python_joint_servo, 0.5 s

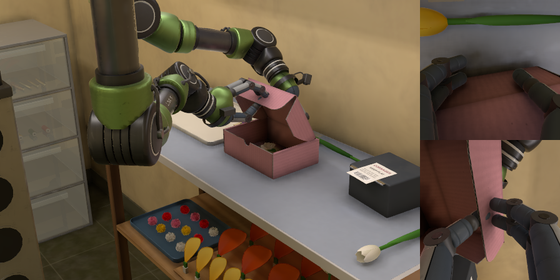R joints -45 -7 98 -38 -60 57, 536 7 166, 100 -3 -4, 4 0 100, 0, tips 0 -8 145, 12 8 145, -12 8 146. L joints -9 34 40 56 -75 69, 654 10 45, 13 -26 -96, -18 -95 23, 55, tips 0 36 145, 12 -35 147, -12 -36 147. Torso joints 715. Base. Camera -326 -1044 651, 52 76 -40, 81 -58 -4
right.servo_j([-0.784, -0.130, 1.710, -0.670, -1.043, 0.993])
right.gripper.move(0.000)
right.move_thumb(0.000, -0.008, 0.145)
right.move_index(0.012, 0.008, 0.145)
right.move_middle(-0.012, 0.008, 0.146)
left.servo_j([-0.152, 0.601, 0.704, 0.985, -1.313, 1.209])
left.gripper.move(0.055)
left.move_thumb(0.000, 0.036, 0.145)
left.move_index(0.012, -0.035, 0.147)
left.move_middle(-0.012, -0.036, 0.147)
torso.move(0.715)
base.move(0.000, 0.000, 0.000)

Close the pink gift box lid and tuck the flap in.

right.servo_j([-0.828, -0.171, 1.812, -0.551, -1.194, 0.937])
right.gripper.move(0.006)
right.move_thumb(0.000, -0.012, 0.144)
right.move_index(0.012, 0.013, 0.145)
right.move_middle(-0.012, 0.012, 0.146)
left.servo_j([-0.153, 0.596, 0.714, 0.984, -1.316, 1.213])
left.move_thumb(0.000, 0.037, 0.145)
left.move_middle(-0.012, -0.035, 0.147)
